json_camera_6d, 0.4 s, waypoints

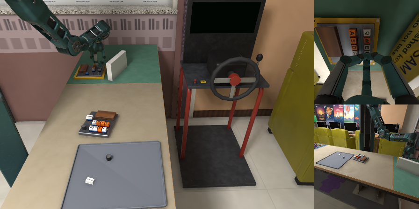R -353 -240 1412, 0 81 58, 89 27 -37, 0, tips 0 -7 152, 5 3 152, -6 4 152. Base. Camera 1495, 1 -81 -58
{"arm": {"position": [-0.353, -0.240, 1.412], "rotation": [0.457, -0.515, 0.725, 0.889, 0.270, -0.370], "gripper": 0.000, "thumb": [0.000, -0.007, 0.152], "index": [0.005, 0.003, 0.152], "middle": [-0.006, 0.004, 0.152]}, "base": [0.000, 0.000, 0.000]}

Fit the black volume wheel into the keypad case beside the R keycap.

{"arm": {"position": [-0.366, -0.227, 1.378], "rotation": [0.450, -0.518, 0.728, 0.893, 0.265, -0.363], "gripper": 0.005, "thumb": [0.000, -0.019, 0.151], "index": [0.015, 0.009, 0.152], "middle": [-0.015, 0.008, 0.151]}, "base": [0.000, 0.000, 0.000]}
